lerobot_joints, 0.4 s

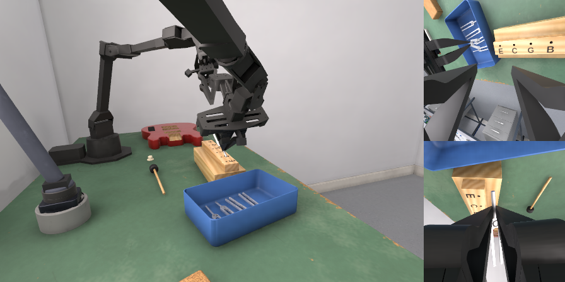R joints 43 13 98 39 46 -71, 364 -64 141, 2 64 -77, -100 -1 -4, 3. L joints 43 18 66 21 76 22, 389 67 244, 0 -48 -88, 32 83 -46, 40. Camera 152 -547 302, 34 90 -27, 93 -36 -4
{"right_j1.pos": 42.6, "right_j2.pos": 13.4, "right_j3.pos": 97.6, "right_j4.pos": 39.2, "right_j5.pos": 46.1, "right_j6.pos": -70.9, "right_grip.pos": 5, "left_j1.pos": 42.8, "left_j2.pos": 18.4, "left_j3.pos": 66.2, "left_j4.pos": 21.4, "left_j5.pos": 76.2, "left_j6.pos": 22.5, "left_grip.pos": 60}

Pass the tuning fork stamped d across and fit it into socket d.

{"right_j1.pos": 43.9, "right_j2.pos": 17.5, "right_j3.pos": 94.6, "right_j4.pos": 47.8, "right_j5.pos": 39.6, "right_j6.pos": -77.2, "right_grip.pos": 0, "left_j1.pos": 41.4, "left_j2.pos": 17.4, "left_j3.pos": 71.8, "left_j4.pos": 29.0, "left_j5.pos": 69.2, "left_j6.pos": 13.8, "left_grip.pos": 60}
